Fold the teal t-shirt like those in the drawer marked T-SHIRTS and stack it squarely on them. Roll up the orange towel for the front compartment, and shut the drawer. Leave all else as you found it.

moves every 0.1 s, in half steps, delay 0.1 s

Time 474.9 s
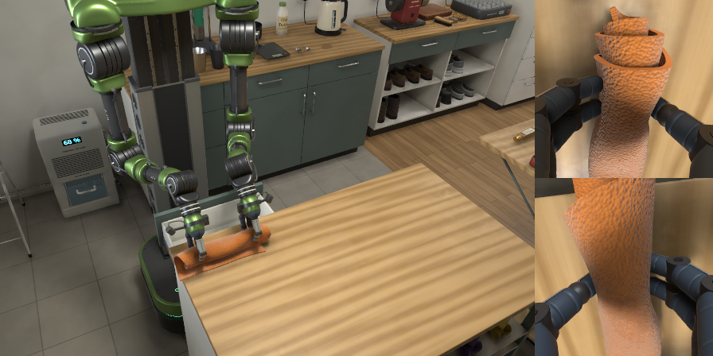C538 R452761482507599487455514588032t500476646i512525647m488525647e380729563 L493761504506599487545485412032t500524645i512475647m488475647e478728611

R500474509504500502500 L500474504504500502500
R499476511505500503500 L501474507504500502500
R499474515505500503500 L503476513505500503500
R499474520505500503500 L503476517507500504500
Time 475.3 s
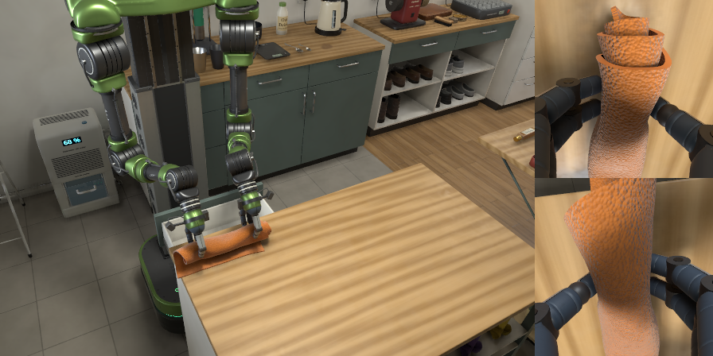C538 R451757483505599490455512589032t500476646i512525647m488525647e381729562 L493757504505599489545488411032t500524645i512475647m488475647e478728609

R501476525507500504500 L502476523507500504500
R501476530507500504500 L501476530507500504500
R502476535507500504500 L501476537507500504500
R502476539507500504500 L500476540507500504500
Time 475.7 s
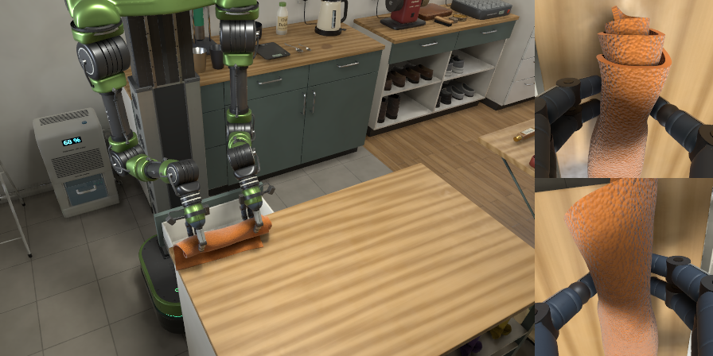C538 R451753487504600493455508589032t500476646i512525647m488525647e382728562 L494753508503600493545492411032t500524645i512475647m488475647e478728609

R501478541507500504500 L500478543508500502500
R501484530 L500484531
hold
R499496506
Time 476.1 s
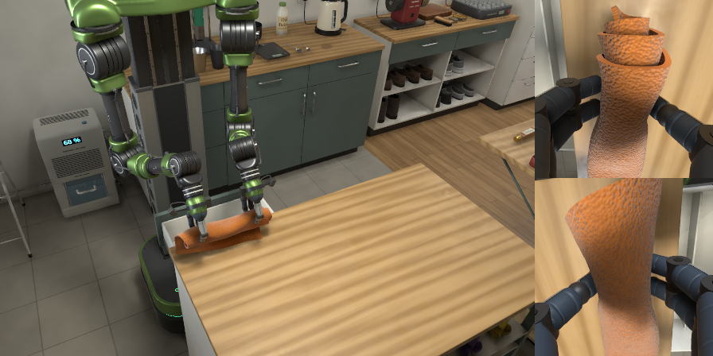C538 R452750493502600497455504589032t500476646i512525647m488525647e382728562 L494750514502600497545496411032t500524645i512475647m488475647e478728611

hold
hold
hold
hold
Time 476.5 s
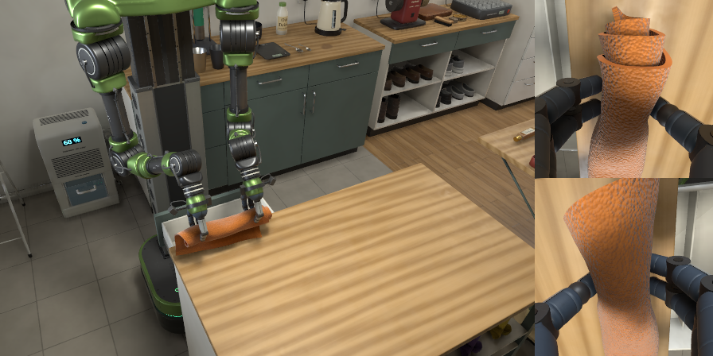C538 R452750493501600497455503589032t500476646i512525647m488525647e382728562 L494750514502600497545497411032t500524645i512475647m488475647e478728611

hold
hold
hold
hold
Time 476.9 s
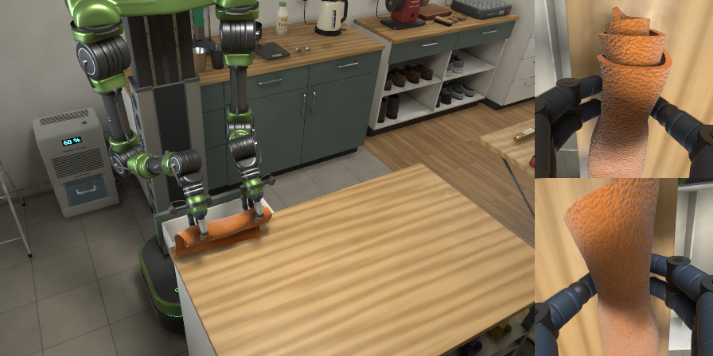C538 R452750493501600497455503589032t500476646i512525647m488525647e382728562 L494750515502600497545497411032t500524645i512475647m488475647e478728611

hold
hold
hold
hold
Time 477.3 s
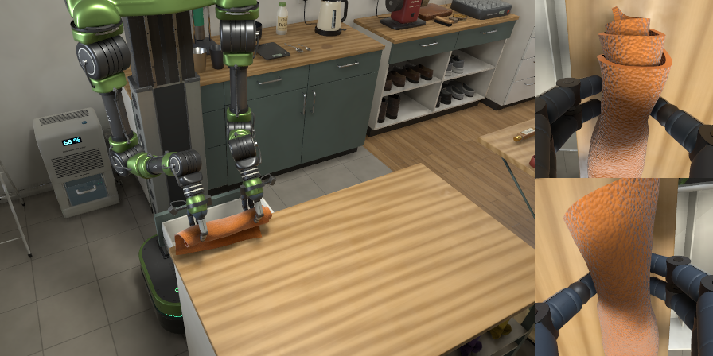C538 R452750493501600497455503589032t500476646i512525647m488525647e382728562 L494750514502600497545497411032t500524645i512475647m488475647e478728611

hold
hold
hold
hold
